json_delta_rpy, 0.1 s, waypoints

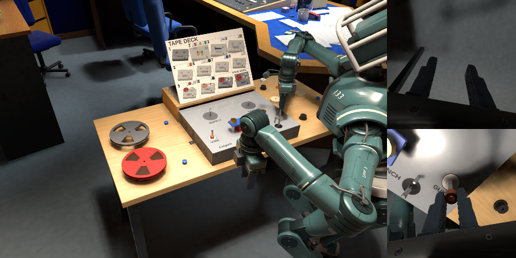R 304 -149 134, 0 0 -100, 16 -99 0, 16. L 350 399 179, 0 0 -100, -55 83 0, 41. Base. Camera 274 1056 838, 28 -76 -59, -94 -34 -2

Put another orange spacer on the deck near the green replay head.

{"right": {"position": {"x": -1.8, "y": 0.6, "z": -16.0}, "rotation": {"roll": 0.1, "pitch": -0.1, "yaw": -0.6}, "grip": 0.00}, "left": {"position": {"x": 0.0, "y": 0.1, "z": 0.0}}, "base": {"forward": 0.1, "left": -0.1, "turn_left": 0.0}}
